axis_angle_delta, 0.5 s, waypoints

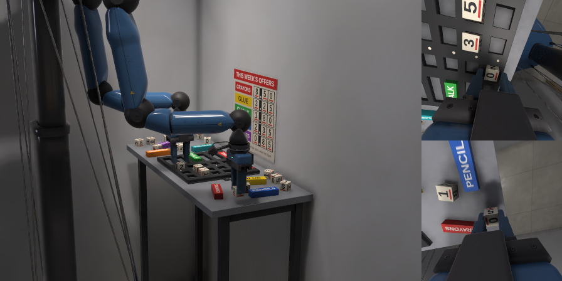R 401 -397 50, 0 0 -100, -6 -100 0, 29. L 354 -13 50, 0 0 -100, -100 0 0, 39. Base. Camera -440 -1949 663, 42 87 -25, 90 -43 1

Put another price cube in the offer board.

right position: 1.2 6.6 4.8; rotation: 0.00 0.02 1.00 19.3; gripper: 2.4
left position: 0.4 6.9 3.2; rotation: -0.01 0.00 -1.00 10.7
base: 0.0 0.0 0.0
